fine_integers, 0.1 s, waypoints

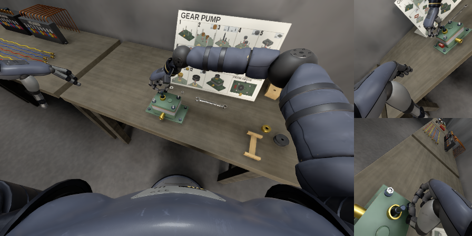R 553 96 950, 0 1 -100, 34 94 0, 3, tips 18 34 106, 18 58 108, 7 45 62, -10 43 56, -22 42 51. L 400 399 1093, 0 0 -100, -87 50 0, 96, tips 15 12 123, 21 -106 124, 4 -106 125, -13 -107 122, -28 -104 102. Base. Head 1 58. Camera 118 2 1405, 52 1 -85, 2 -100 0
55343,9644,95016,-5471,-30880,-93,258,1783,3393,10619,1838,5822,10782,655,4480,6232,-1002,4324,5580,-2165,4157,5079,40006,39945,109290,-15760,27176,-55,9600,1510,1201,12308,2107,-10566,12423,401,-10620,12530,-1251,-10690,12154,-2811,-10437,10222,0,0,0,225,10188

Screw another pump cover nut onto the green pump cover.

55354,9569,94910,-5414,-30931,35,576,1782,3135,10619,1834,6072,10785,652,4452,6316,-1015,4353,5556,-2126,4156,5081,40025,39906,109366,-15759,27177,-50,9600,1509,1201,12308,2107,-10565,12424,401,-10619,12530,-1251,-10691,12154,-2811,-10437,10222,4,1,4,225,10188
